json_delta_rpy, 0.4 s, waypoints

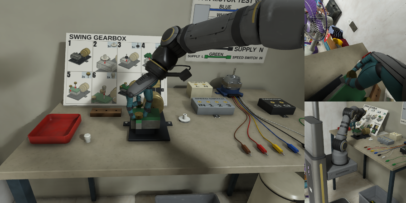R 394 319 939, 1 -1 -100, -32 95 -1, 11, tips 15 23 104, 13 55 105, 5 38 52. Base. Camera -33 319 1179, 90 -8 -42, -7 -100 4

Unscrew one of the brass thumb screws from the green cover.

{"arm": {"position": {"x": 0.8, "y": -0.5, "z": -0.5}, "rotation": {"roll": 0.5, "pitch": 0.6, "yaw": 35.2}, "grip": 0.00, "thumb": {"thumb_x": -1.9, "thumb_y": 11.4, "thumb_z": -3.1}, "index": {"index_x": 1.9, "index_y": -13.0, "index_z": -4.1}, "middle": {"middle_x": 0.0, "middle_y": 0.0, "middle_z": -0.1}}, "base": {"forward": 0.2, "left": 0.3, "turn_left": 0.0}}
